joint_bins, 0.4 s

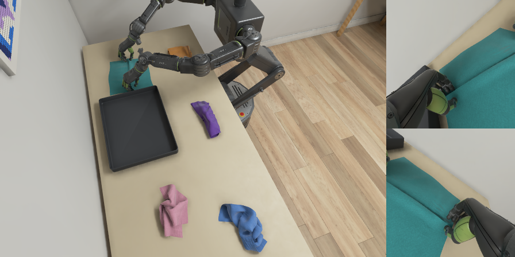R joints 98 21 -113 65 74 -49 62, 682 -127 794, 3 6 -100, 100 -8 2, 17, tips 16 34 123, 21 64 125, 4 67 124, -13 64 122, -27 66 109. L joints 90 17 -97 55 68 -54 44, 699 101 794, 2 -1 -100, -100 7 -2, 20, tips 15 -33 123, 21 -66 125, 4 -69 125, -12 -65 122, -28 -68 109. Torso joints 264. Base. Camera 675 1098 1835, -18 -49 -85, -94 33 0

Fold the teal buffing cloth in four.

128 128 128 128 128 128 128 77 127 122 129 128 130 128 128 128 128 128 132 128 128 132 128 128 128 128 129 128 128 129 49 128 130 129 128 128 128 128 128 128 128 129 128 128 130 128 128 128 128 128
